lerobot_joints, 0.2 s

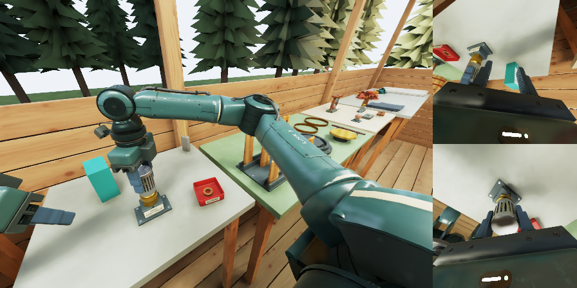R joints 101 24 -85 92 100 -98 -162, 457 -62 915, 0 1 -100, 78 -62 -1, 45. L joints 117 48 -94 127 93 -72 47, 406 100 956, 40 -28 -88, 57 82 0, 53. Torso joints 246. Base. Camera 104 -51 1199, 71 -50 -50, -57 -82 0
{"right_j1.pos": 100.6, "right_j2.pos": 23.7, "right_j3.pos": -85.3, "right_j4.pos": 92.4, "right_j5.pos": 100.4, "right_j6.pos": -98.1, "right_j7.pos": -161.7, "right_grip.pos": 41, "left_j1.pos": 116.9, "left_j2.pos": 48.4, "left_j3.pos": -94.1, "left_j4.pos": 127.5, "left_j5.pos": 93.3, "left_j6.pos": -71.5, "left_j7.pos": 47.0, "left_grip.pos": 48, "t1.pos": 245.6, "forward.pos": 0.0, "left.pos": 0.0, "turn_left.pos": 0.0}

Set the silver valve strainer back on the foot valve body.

{"right_j1.pos": 100.5, "right_j2.pos": 23.4, "right_j3.pos": -85.5, "right_j4.pos": 92.1, "right_j5.pos": 100.4, "right_j6.pos": -98.3, "right_j7.pos": -161.7, "right_grip.pos": 32, "left_j1.pos": 116.9, "left_j2.pos": 48.4, "left_j3.pos": -94.1, "left_j4.pos": 127.5, "left_j5.pos": 93.3, "left_j6.pos": -71.5, "left_j7.pos": 47.0, "left_grip.pos": 48, "t1.pos": 245.6, "forward.pos": -0.1, "left.pos": 0.0, "turn_left.pos": 0.0}
